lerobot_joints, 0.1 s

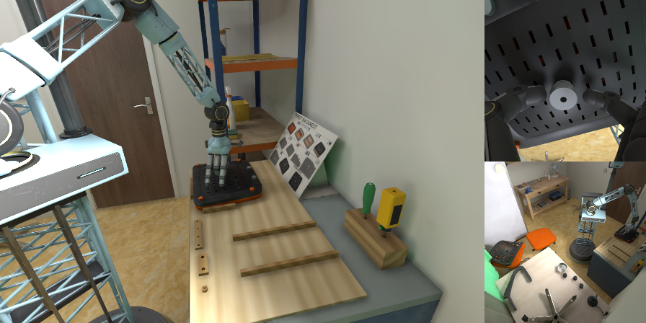R joints -98 53 -13 101 20 30 134, 85 663 80, 2 -2 -100, 48 -88 3, 49, tips 0 -38 159, 30 119 161, 0 35 160, -30 121 161. Torso joints 688. Base. Camera 798 -8 588, -60 68 -43, 77 64 -5
{"j1.pos": -98.2, "j2.pos": 53.4, "j3.pos": -13.2, "j4.pos": 100.6, "j5.pos": 19.6, "j6.pos": 29.5, "j7.pos": 134.1, "grip.pos": 32, "thumb_x.pos": 0.0, "thumb_y.pos": -37.9, "thumb_z.pos": 158.6, "index_x.pos": 30.3, "index_y.pos": 119.4, "index_z.pos": 161.5, "middle_x.pos": 0.0, "middle_y.pos": 34.7, "middle_z.pos": 160.0, "ring_x.pos": -30.3, "ring_y.pos": 120.8, "ring_z.pos": 160.5, "t1.pos": 688.4, "forward.pos": 0.0, "left.pos": 0.0, "turn_left.pos": 0.0}

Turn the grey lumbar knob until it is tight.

{"j1.pos": -94.1, "j2.pos": 52.7, "j3.pos": -7.5, "j4.pos": 100.8, "j5.pos": 9.5, "j6.pos": 27.6, "j7.pos": 113.9, "grip.pos": 32, "thumb_x.pos": 0.0, "thumb_y.pos": -37.2, "thumb_z.pos": 158.1, "index_x.pos": 30.3, "index_y.pos": 123.8, "index_z.pos": 157.5, "middle_x.pos": 0.0, "middle_y.pos": 34.9, "middle_z.pos": 159.9, "ring_x.pos": -30.3, "ring_y.pos": 124.1, "ring_z.pos": 157.0, "t1.pos": 688.4, "forward.pos": 0.0, "left.pos": 0.1, "turn_left.pos": 0.0}
